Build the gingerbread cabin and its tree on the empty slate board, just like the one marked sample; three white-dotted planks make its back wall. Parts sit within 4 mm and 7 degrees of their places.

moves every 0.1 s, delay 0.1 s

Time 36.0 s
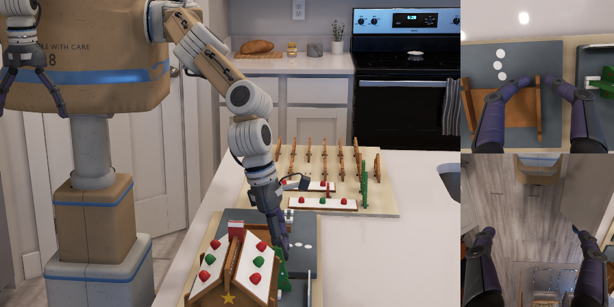C518 R389579578500600500599500485126t500426646i500574647e344499609 L523637524528596497485501401021t500519646i500481647e482547577

L503484532500493499500e474484496
L506485546500489498500
L508487557500486498500
L510489565501484498500
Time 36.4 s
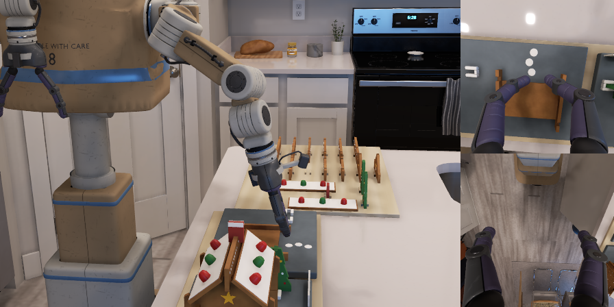C518 R389579578500600500599500485126t500426646i500574647e344499609 L525631540529596500498500400021t500519646i500481647e470538575

L512491569502483498500
L512493569502483498500
L511495570502483498500e497497501
L512496573502483497500e503498500
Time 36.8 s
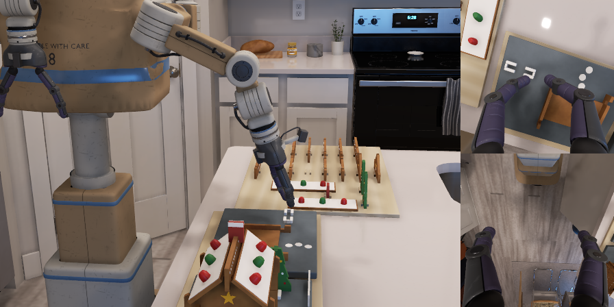C518 R389579578500600500599500485126t500426646i500574647e345499609 L529628570531595508524500403021t500519646i500481647e460534576

L511496571502483497500
L512496572502482498500
L512498571502483498500
L512498570502483498500
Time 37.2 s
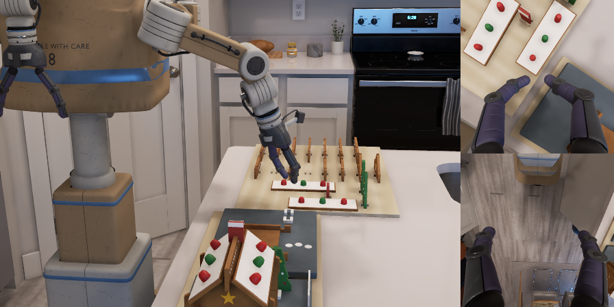C518 R389579578500600500599500485126t500426646i500574647e345499609 L533627601531594517548500412021t500519646i500481647e464534575

L512498569502483498500e538508500
L511498570502482498500
L511499570502483498500
L512499570502483498500
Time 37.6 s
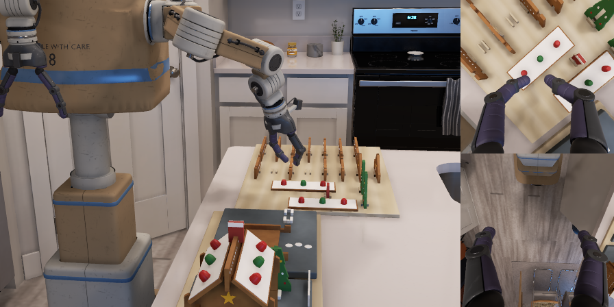C518 R389579578500600500599500485126t500426646i500574647e344499609 L537627628528592526567500426021t500519646i500481647e482538576

L512499570502483498500
L512500570502483499500e562509529
L512501569502483499500e560504536
L511502569502483498500e554506543
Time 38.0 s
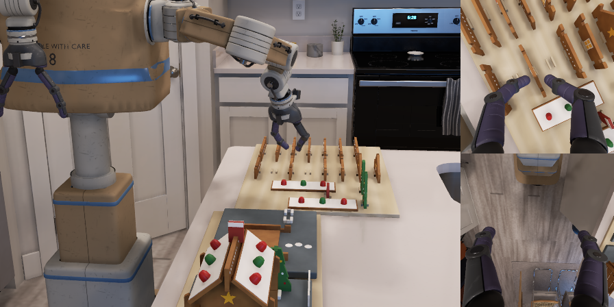C518 R389579578500600500599500485126t500426646i500574647e344499609 L542627663521591536586501448021t500519646i500481647e509544587

L511502570502483498500
L511503567502484499500
L510505560502485499500
L508506550502487499500
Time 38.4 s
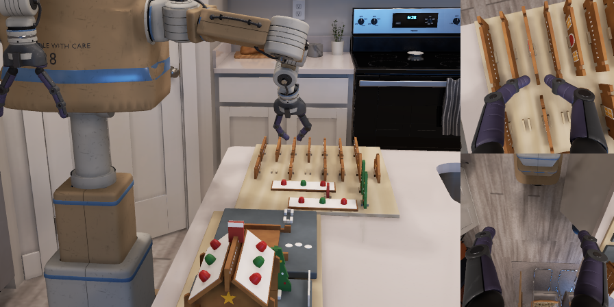C518 R389579578500600500599500485126t500426646i500574647e344499609 L546630693512589543596500472021t500519646i500481647e531546610

L506506537502491499500
L504507524502494499500
L501506512501497500500
hold
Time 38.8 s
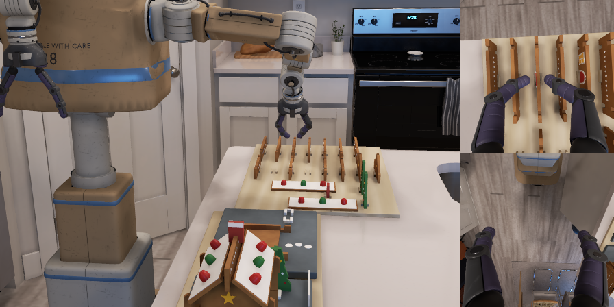C518 R389579578500600500599500485126t500426646i500574647e344499609 L548633707508588546599500484021t500519646i500481647e538545626

hold
hold
hold
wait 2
L500500500
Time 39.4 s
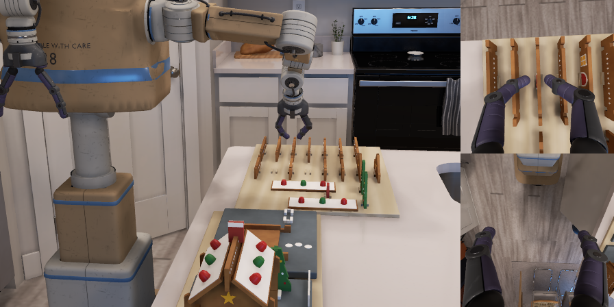C518 R389579578500600500599500485126t500426646i500574647e344499609 L548634708507588547599500484021t500519646i500481647e539545627

L500500499
hold
hold
L499503501
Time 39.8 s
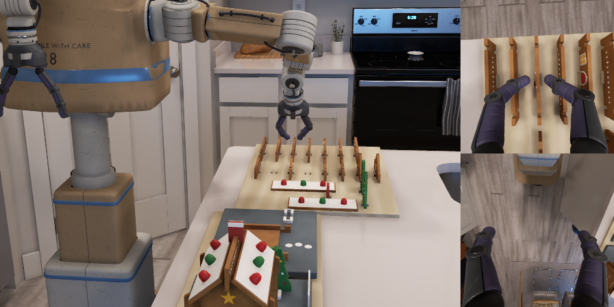C518 R389579578500600500599500485126t500426646i500574647e344499609 L548634707507588547599500484021t500519646i500481647e539545627

L500508501
L500511501
L499513501
L499512501e504496510
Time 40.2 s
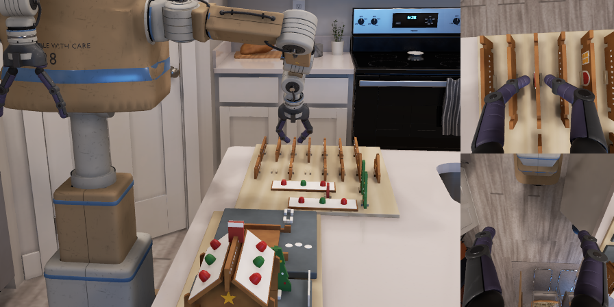C518 R389579578500600500599500485126t500426646i500574647e344499609 L549637707507588546599500484021t500519646i500481647e539545629

L499509501e503496510
L499505500
L499500501500500499500
hold
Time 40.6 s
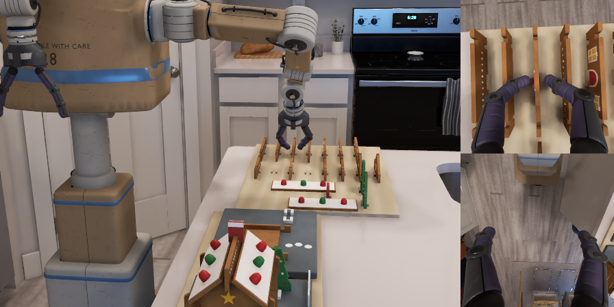C518 R389579578500600500599500485126t500426646i500574647e344499609 L549642707507588546599500484021t500519646i500481647e540544632

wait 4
L499498502
hold
hold
hold
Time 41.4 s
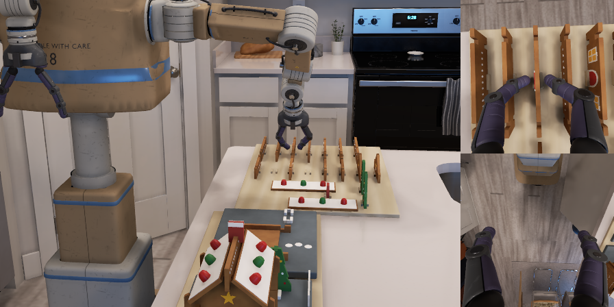C518 R389579578500600500599500485126t500426646i500574647e344499609 L548642707508588546599500484021t500519646i500481647e540544632

Lt500495500i500506500
hold
Lt500495500i500506500
Lt500495500i500506499
Lt500495500i500506499
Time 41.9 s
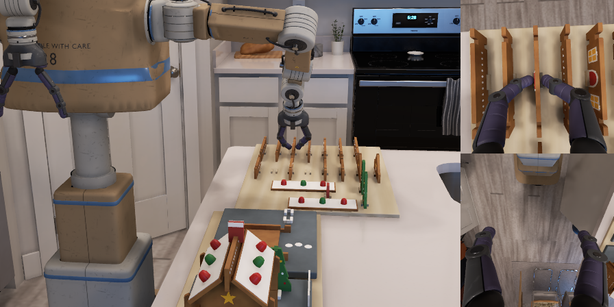C518 R389579578500600500599500485126t500426646i500574647e344499609 L548642707508588546599500484010t500514646i500487647e540544632

Lt500495500i500505500
Lt500499500i500501500
Lt500497498i500505497
Lt500494497i500511495
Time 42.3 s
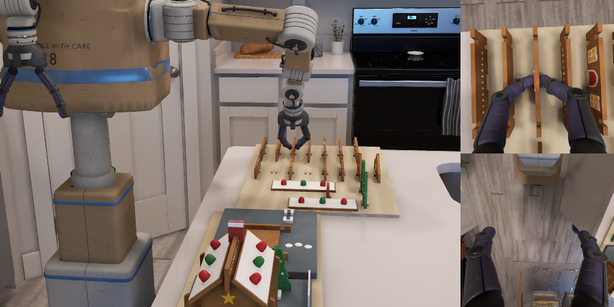C518 R389579578500600500599500485126t500426646i500574647e344499609 L548642707508588547599500484005t500511646i500490647e540544632

Lt500492496i500513494
L499495501i500512495
L499487501t500492497
L499482501e498497491
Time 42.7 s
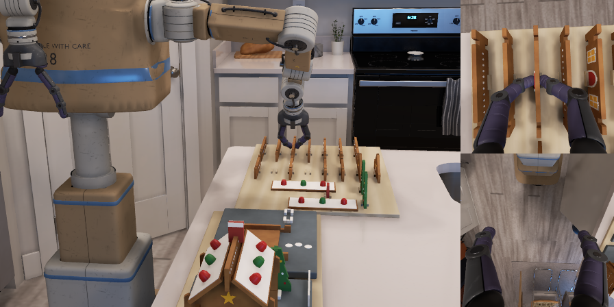C518 R389579578500600500599500485126t500426646i500574647e344499609 L548641707508588546599500484002t500510645i500491646e540544632

L499480501e498496492
L499485501
L499493502
hold
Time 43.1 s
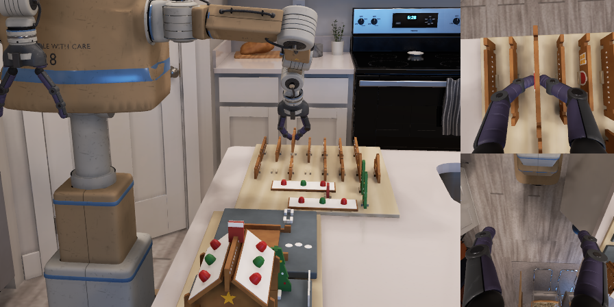C518 R389579578500600500599500485126t500426646i500574647e344500609 L548634707508588547599500484002t500510646i500491646e539543628

hold
hold
L500492495499503500500
L502486488499508500500
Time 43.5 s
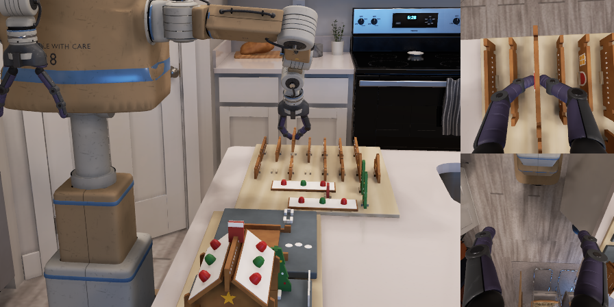C518 R389579578500600500599500485126t500426646i500574647e344499609 L549634707508588546599500484002t500510646i500491646e539543628

L504484478500515500500
L506485466500521500500
L508487454500527500500
L508489446500532500500
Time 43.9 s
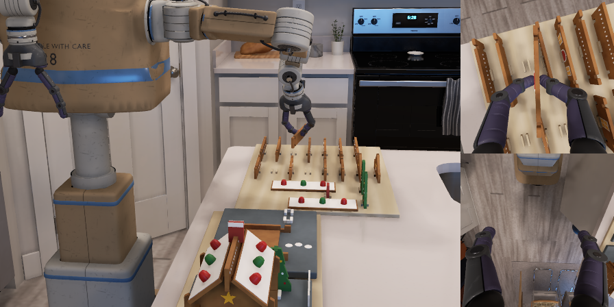C518 R389579578500600500599500485126t500426646i500574647e344500609 L551628697517588543593500463002t500510646i500491646e535542617

L506491442500534500500
L505493438500535500500
L503494439499534501500
L501494437499535501500
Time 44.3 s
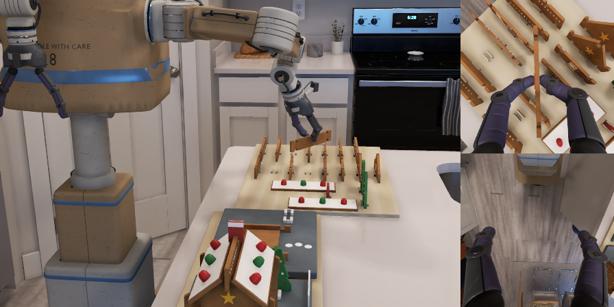C518 R389579578500600500599500485126t500426646i500574647e344499609 L556624667538588528558501419002t500510646i500491646e524540600

L498496437499535500500
L495497435499535500500
L493497435499534500500
L491497434500535500500
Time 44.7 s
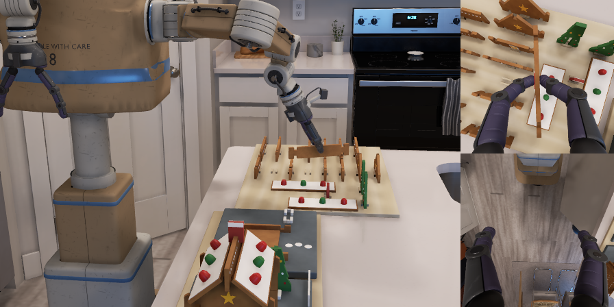C518 R389579578500600500599500485126t500426646i500574647e344499609 L557623637546589505509501400002t500510646i500491646e512535589

L487498434499535500500
L485498435499535500500
L483498436499535500500e480489493
L480499436499536500500e480489494
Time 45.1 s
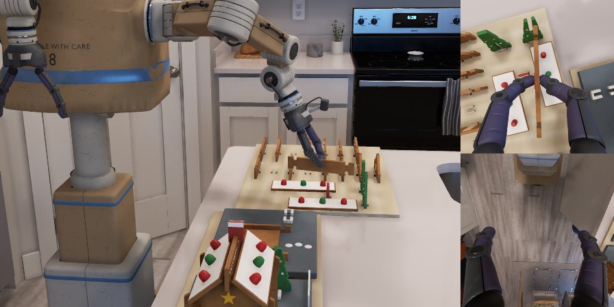C518 R389579578500600500599500485126t500426646i500574647e344499609 L553622610544589484463501407002t500510646i500491646e500531582

L477500436499535500500
L475500437499535500500
L471501438500536500500
L470502442500535500500
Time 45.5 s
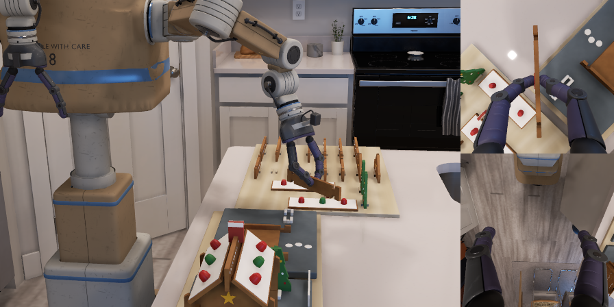C518 R389579578500600500599500485126t500426646i500574647e344499609 L543623577526589462416501445002t500510646i500491646e491528579

L468503444499534500500
L468504446499533500500e494506498
L471505455499528500500
L475506464499523500500
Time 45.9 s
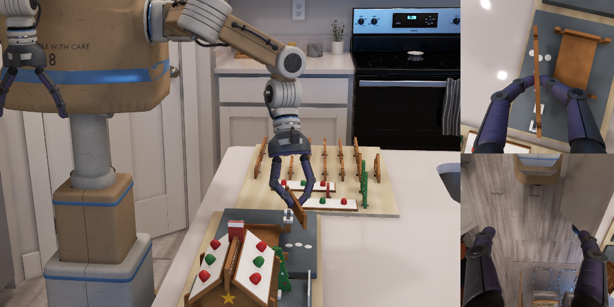C518 R389579578500600500599500485126t500426646i500574647e344499609 L530626551505589454400501493002t500510646i500491646e485530578

L481507477499516501500
L488507487499510501500
L494503495
L498500500
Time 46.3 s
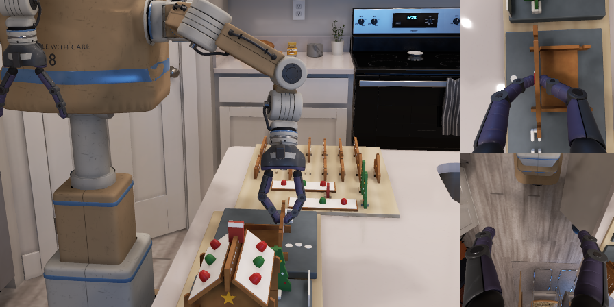C518 R389579578500600500599500485126t500426646i500574647e344499609 L523629541494589454401501515002t500510646i500491646e485534577

hold
hold
L499501502
L499504502
L499505502499501500500
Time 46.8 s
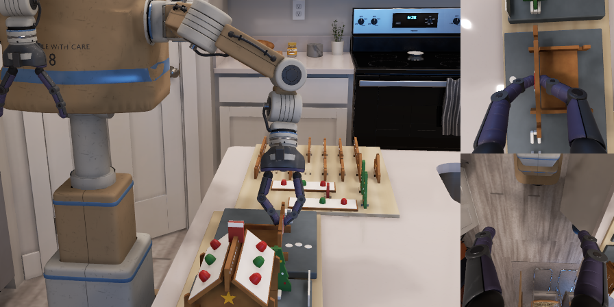C518 R389579578500600500599500485126t500426646i500574647e344499609 L523630541494588454401501514002t500510646i500491646e485535577

L499504502
L499504502
L499504501
L499504501
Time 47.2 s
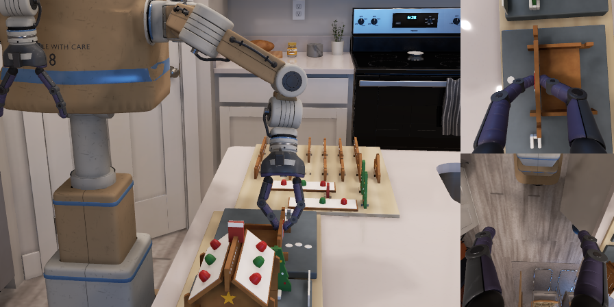C518 R389579578500600500599500485126t500426646i500574647e344499609 L523633541493588453401501515002t500510646i500491646e485537577

L500504502
L500504502
L499504502
L499504502
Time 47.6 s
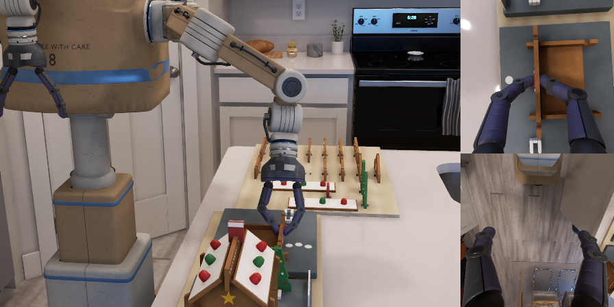C518 R389579578500600500599500485126t500426646i500574647e344499609 L523636541493588453401501515002t500510646i500491646e486539577

L499504501
hold
L498499502
hold
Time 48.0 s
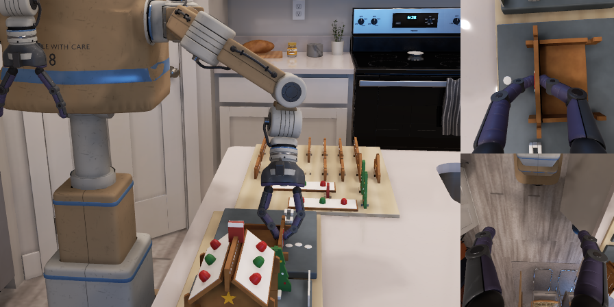C518 R389579578500600500599500485126t500426646i500574647e344499609 L523638541493588453401501515002t500510646i500491646e486541577

hold
Lt500494497i500509496
Lt500498499i500503499
Lt500501500i500499500
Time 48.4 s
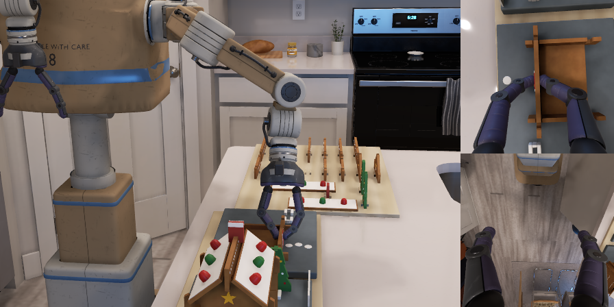C518 R389579578500600500599500485126t500426646i500574647e344499609 L523638541493588453401501515002t500510646i500491646e486541577

Lt500503500i500497500
Lt500505500i500495500
Lt500508500i500492500
hold
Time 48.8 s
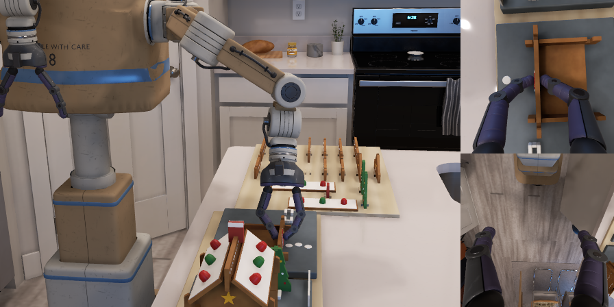C518 R389579578500600500599500485126t500426646i500574647e344499609 L523638541493588453401501515009t500513646i500488646e486541577

Li500496500
L500496501
L500489501
L500482503500499500500
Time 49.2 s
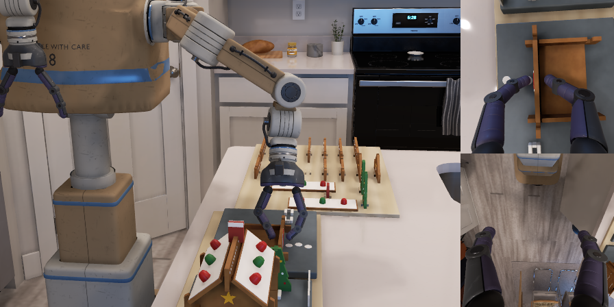C518 R389579578500600500599500485126t500426646i500574647e344499609 L523638541493588453401501515021t500519646i500482646e486541577

L504478508501495500500
L512478514501490499500e500483500
L521480525501482500500e503481502
L530483535501475500500
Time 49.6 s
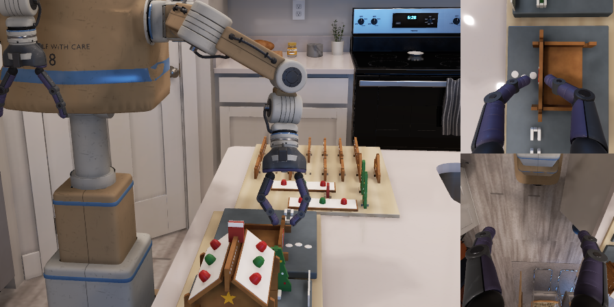C518 R389579578500600500599500485126t500426646i500574647e344499609 L526630544498588453400501507021t500519646i500482646e485534577

L536486543502471500500
L538488547502468500500
L538491551502466501500
L537492554502465501500e516494505
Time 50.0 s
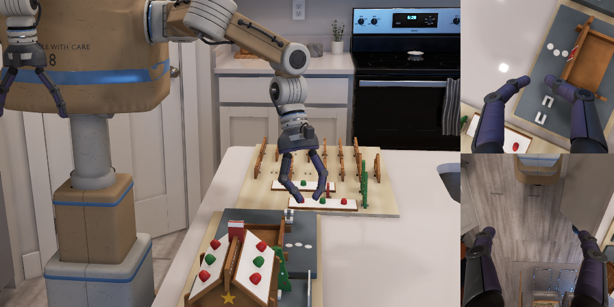C518 R389579578500600500599500485126t500426646i500574647e344499609 L541624562516589458406501465021t500519646i500482646e488528579

L536493555502466501500e518495506
L534494557502466501500e518499506
L533496559502465501500e519501507
L532496560502465501500
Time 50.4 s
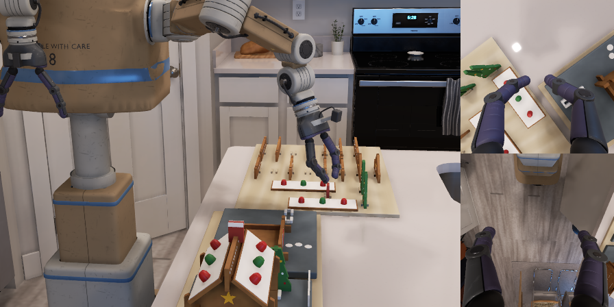C518 R389579578500600500599500485126t500426646i500574647e344499609 L557622587533591474437500422021t500519646i500481646e497526582

L529496560501467501500
L527497562501466501500
L525499563501466502500
L524499565500465502500
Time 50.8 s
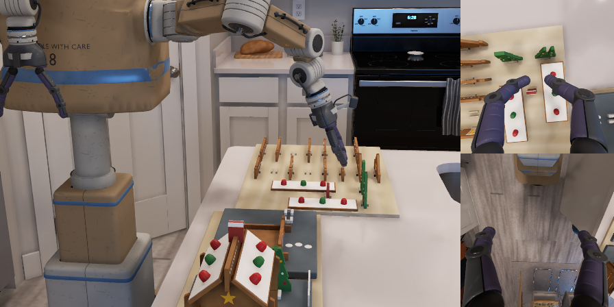C518 R389579578500600500599500485126t500426646i500574647e344499609 L569621615539592494485500401021t500519646i500481646e508527588

L522500564500466502500e532502525
L520500564500466501500
L517501565500466501500
L515502567500466501500
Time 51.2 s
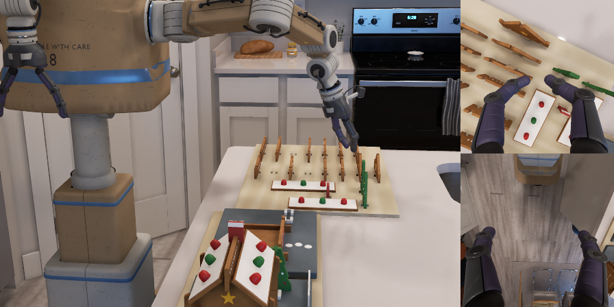C518 R389579578500600500599500485126t500426646i500574647e344500609 L579622644534593513537500407021t500519646i500481646e523529600

L512504566499466501500
L510505566498466501500
L508507567498466501500
L506509563499468500500
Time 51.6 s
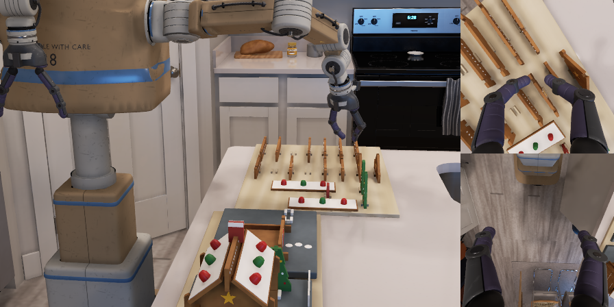C518 R389579578500600500599500485126t500426646i500574647e344500609 L583624674520594526579500439021t500519646i500481646e536533620

L503511554499473500500
L501512543499478500500
L500513529499485499500
L499512515500492499500
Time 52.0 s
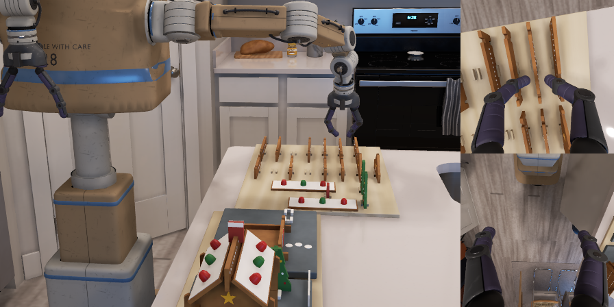C518 R389579578500600500599500485126t500426646i500574647e344500609 L584630698506595531597501477021t500519646i500481646e542541643

L499507507500497499500
hold
hold
hold
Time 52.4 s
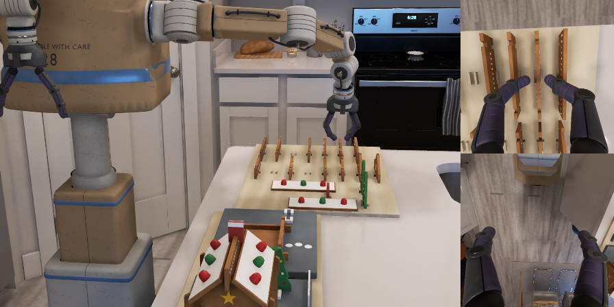C518 R389579578500600500599500485126t500426646i500574647e344500609 L584634702505595531599500484021t500519646i500481646e542544648

L499503501
L499508500
L499511500
L499513500
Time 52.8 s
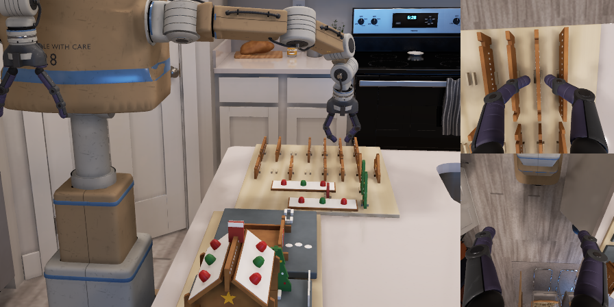C518 R389579578500600500599500485126t500426646i500574647e344500609 L584636702505595531599500484021t500519646i500481646e542544648

L499512501
L499509501
L499504500
hold
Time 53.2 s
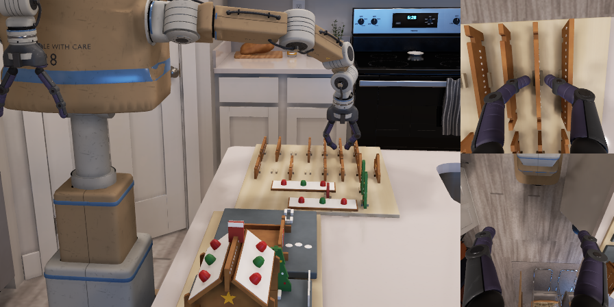C518 R389579578500600500599500485126t500426646i500574647e344500609 L584641702505595531599500484021t500519646i500481646e542547650

hold
hold
Lt500496500i500504500
hold
Lt500496500i500504500
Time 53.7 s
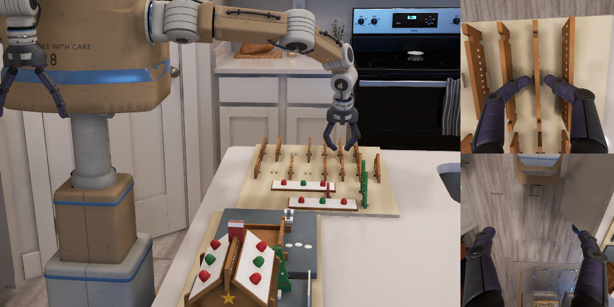C518 R389579578500600500599500485126t500426646i500574647e344500609 L584642702505595531599500484021t500519646i500482646e542547650

Lt500496500i500504500
Lt500496500i500504500
Lt500496500i500504500
Lt500496500i500504500
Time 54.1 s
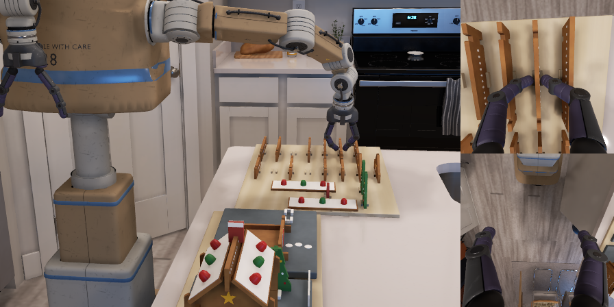C518 R389579578500600500599500485126t500426646i500574647e344500609 L584642702505595531599500484010t500513646i500487646e542547650

Lt500496500i500504500
Lt500499500i500501500
Lt500497498i500506497
Lt500494497i500511495
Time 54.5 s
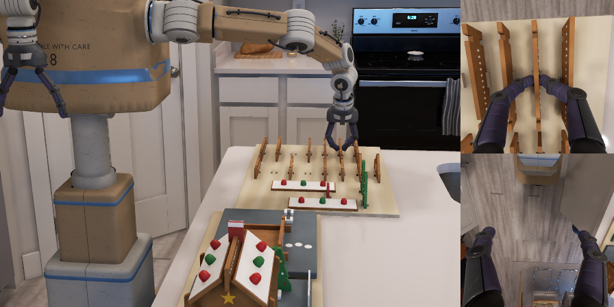C518 R389579578500600500599500485126t500426646i500574647e344500609 L584642702505595531599500484004t500510646i500489647e542547650

Lt500492496i500513494
L499496501i500512495
L499492501t500492497
L499488501
